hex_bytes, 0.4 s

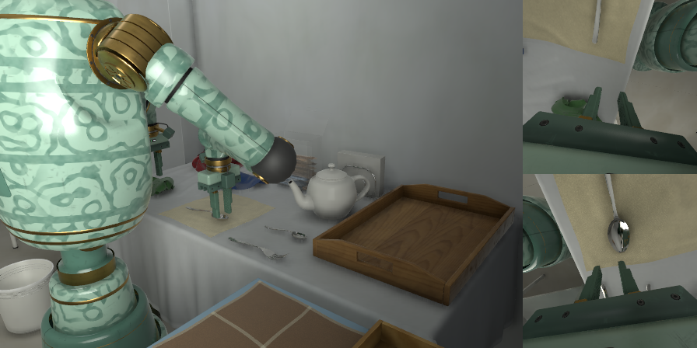R -127 443 1046, 0 100 1, 69 0 72, 30. L -347 382 1214, 0 100 0, -69 1 -73, 30. Base. Camera 495, -1 31 95, 100 5 0

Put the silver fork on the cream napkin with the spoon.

3A270880181480E7E5B90800800800800800800BA3800800800
